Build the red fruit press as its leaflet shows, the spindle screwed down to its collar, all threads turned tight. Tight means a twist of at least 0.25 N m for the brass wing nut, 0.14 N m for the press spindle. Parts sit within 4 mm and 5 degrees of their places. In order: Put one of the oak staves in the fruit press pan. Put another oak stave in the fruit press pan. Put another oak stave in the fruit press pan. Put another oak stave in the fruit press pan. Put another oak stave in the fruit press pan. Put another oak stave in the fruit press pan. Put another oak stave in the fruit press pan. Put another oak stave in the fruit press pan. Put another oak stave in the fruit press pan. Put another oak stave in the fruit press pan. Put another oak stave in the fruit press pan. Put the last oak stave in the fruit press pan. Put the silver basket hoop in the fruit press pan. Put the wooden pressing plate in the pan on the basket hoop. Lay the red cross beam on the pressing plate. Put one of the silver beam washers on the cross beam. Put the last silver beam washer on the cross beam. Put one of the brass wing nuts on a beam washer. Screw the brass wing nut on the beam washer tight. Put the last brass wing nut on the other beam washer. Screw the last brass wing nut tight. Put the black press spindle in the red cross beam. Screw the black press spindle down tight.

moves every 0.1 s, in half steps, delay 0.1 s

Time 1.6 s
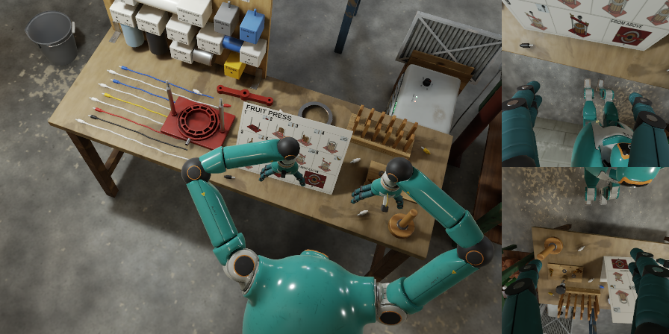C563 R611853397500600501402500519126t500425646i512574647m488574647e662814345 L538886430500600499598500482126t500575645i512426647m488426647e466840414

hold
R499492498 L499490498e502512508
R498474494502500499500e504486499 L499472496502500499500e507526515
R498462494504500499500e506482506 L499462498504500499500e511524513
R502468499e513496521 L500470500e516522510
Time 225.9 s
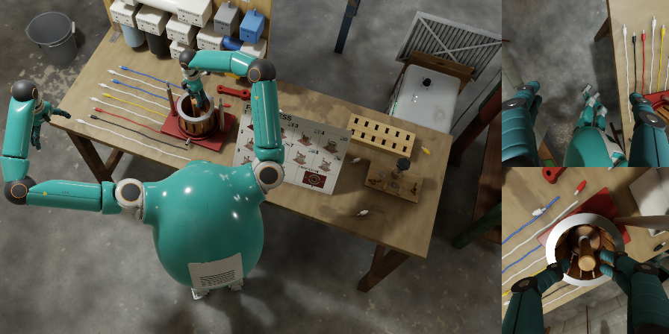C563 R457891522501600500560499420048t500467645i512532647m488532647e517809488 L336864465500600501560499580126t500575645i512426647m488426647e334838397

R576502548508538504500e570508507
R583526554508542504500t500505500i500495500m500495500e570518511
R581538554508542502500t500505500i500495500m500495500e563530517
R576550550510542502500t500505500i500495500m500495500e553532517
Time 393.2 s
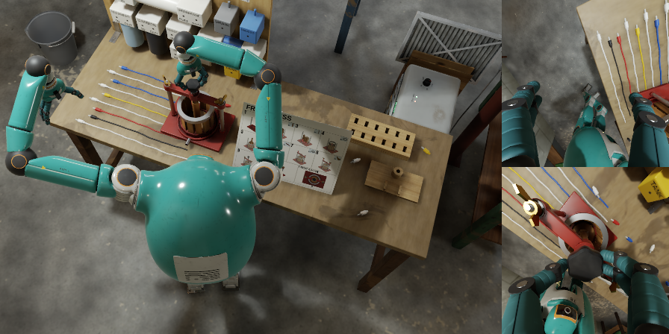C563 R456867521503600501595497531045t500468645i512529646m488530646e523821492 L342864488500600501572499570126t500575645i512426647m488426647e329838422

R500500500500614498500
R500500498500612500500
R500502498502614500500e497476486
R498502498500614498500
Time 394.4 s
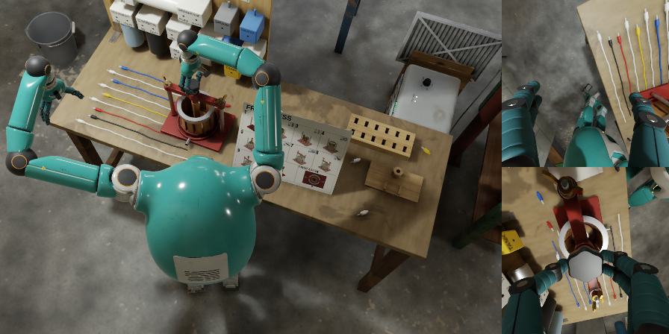C563 R457867520498600497437497422045t500468645i512529646m488530646e521807483 L342864488500600501572499570126t500575645i512426647m488426647e329838422

R498504502502592498500e486476477
R498502504502570498500
R500502504500548500500
R500502504500532500500
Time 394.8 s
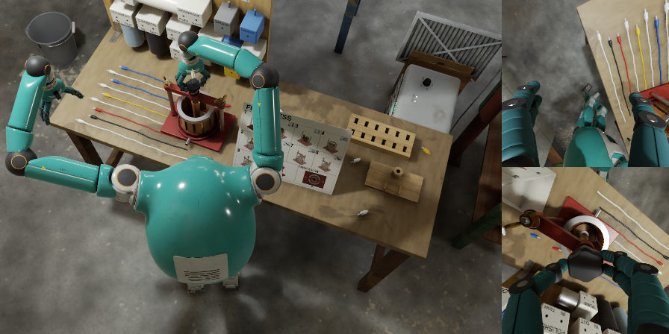C563 R456867520497600499402497480045t500468645i512529646m488530646e519802478 L342863488500600501572499570126t500575645i512426647m488426647e329838422

R500502504500524498500
R500502504500522498500
R501502506502516500500
Rm500475492
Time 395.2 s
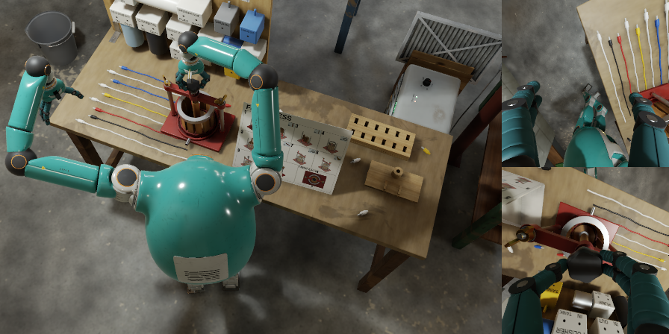C563 R456867519497600499400497501044t500468645i512527646m488530646e518801476 L342864488500600501572499570126t500575645i512426647m488426647e329838422

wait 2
Rt500515496i500489497m500487497
Rt500501500i500499500m500500501
Rt500499500i500501500m500501500
Rt500498500i500503500m500503500
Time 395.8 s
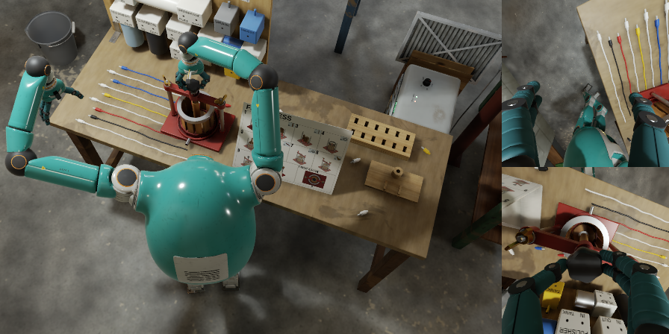C563 R456867520496600500400496502046t500466645i512528646m488531647e518801476 L342864488500600501572499570126t500575645i512426647m488426647e329838422

Rt500497500i500503500m500503500
Rt500492500i500510500m500508500
Rt500491500i500512500m500508500
Rt500495501m500507500
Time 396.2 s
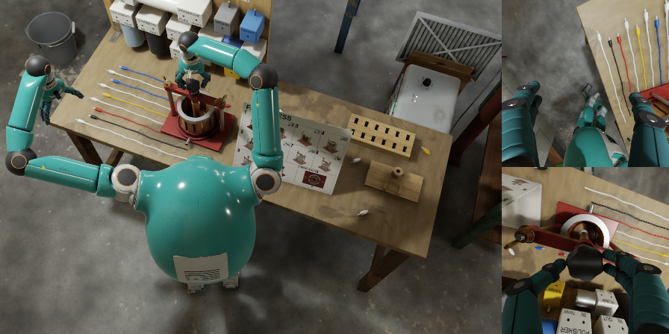C563 R456867520497600500400497503061t500459645i512537647m488537647e518801476 L342864488500600501572499570126t500575645i512426647m488426647e329838422

Ri500505500
Ri500501500
R500490500
R500468500
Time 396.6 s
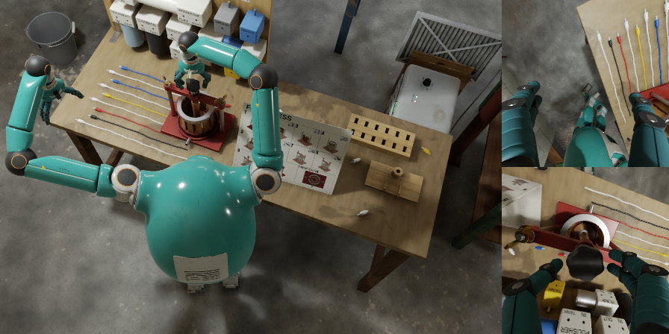C563 R456867520497600500400497503067t500458646i512542647m488541647e518801476 L342864488500600501572499570126t500575645i512426647m488426647e329838422

R512454499500494500500
R536456498500484500500
R564470498500474500500
R588486493498466498500
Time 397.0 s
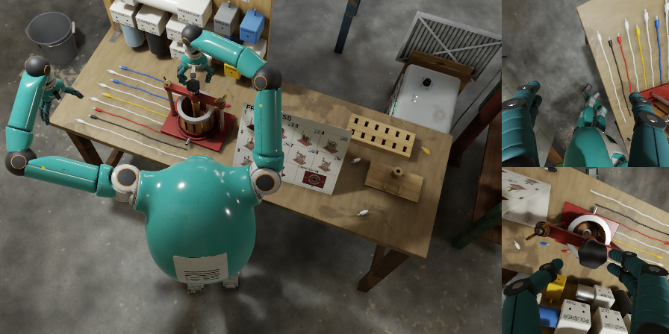C563 R461858520496600500400496495066t500458646i512542647m488541647e521799475 L341864488500600501572499570126t500575645i512426647m488426647e329838422

R600494492498462498500e596512496
R604500492500462500500
R604502492500462500500t500491500i500508500m500509500
R602502492500462498500t500483500i500516500m500517500
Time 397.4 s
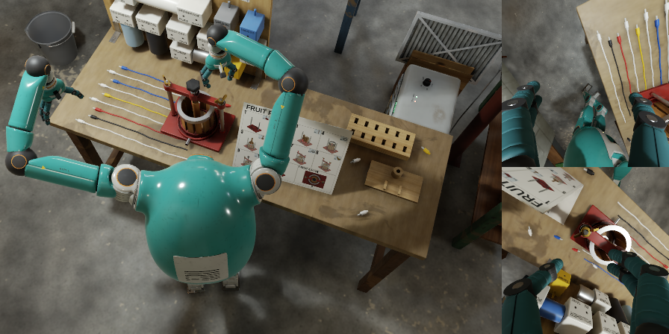C563 R484858519497600499406497467067t500458646i512542647m488541647e541801473 L342864488500600501572499570126t500575645i512426647m488426647e329838422

R602504492500460498500t500477500i500524500m500523500
R601506490500462498500t500476500i500523500m500523500
R601506490500462498500i500515500
R599504488500462500500t500492500i500510499m500511499
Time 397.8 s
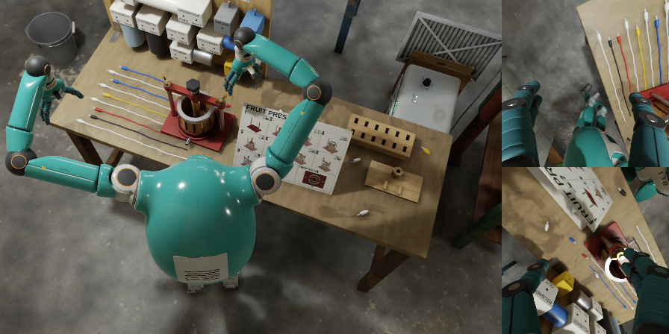C563 R509859516499600499421498438123t500429646i512569647m488569647e564808467 L342864488500600501572499570126t500575645i512426647m488426647e329838422

R599506486500462500500t500494499e568530459
R599506482500462498500t500497499i500503500
R597504480500462498500
R597504484500462498500
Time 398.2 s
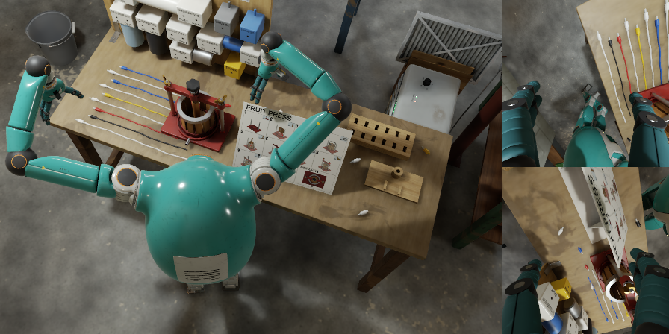C563 R531860512499600499442499418126t500425646i512574646m488574646e579816458 L342864488500600501572499570126t500575645i512426647m488426647e329838422

R599506486500462498500
R599506486502462500500
R601506486502462500500
R601508486500464498500
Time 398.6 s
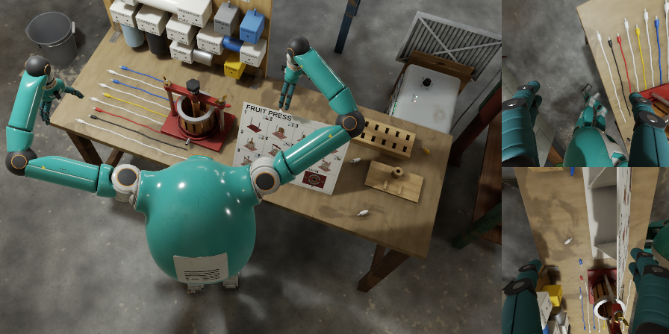C563 R551861510499600500465500406126t500425645i512574647m488574646e588824451 L342864488500600501572499570126t500575645i512426647m488426647e329838422

R595508484500474498500
R585508485500488500500
R569506489
R550504493
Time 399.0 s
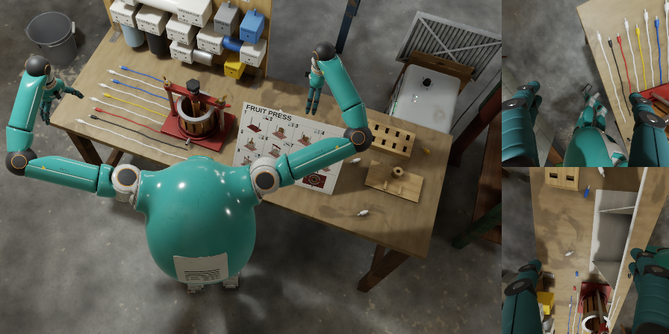C563 R571863506499600500480499402126t500425645i512574647m488574646e595832443 L342864488500600501572499570126t500575645i512426647m488426647e329838422

R528502495502500498500
hold
R500500500
hold
